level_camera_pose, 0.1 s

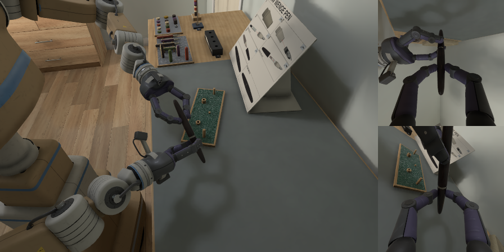R -10 450 368, 70 20 68, 62 -64 -45, 10, tips 0 -13 145, 0 14 146. L -37 396 409, 59 29 -75, 78 5 63, 11, tips 0 14 145, 0 -14 145. Base. Camera 560, -3 72 69, 100 5 0
R497613342570520568562436455010t500500500i500500500 L491599352559529425578505563011t500500500i500500500 B500500500

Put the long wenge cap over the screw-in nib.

R497612342570520568562436455000t500519490i500470484 L491599353551529419586493551000t500489495i500517493
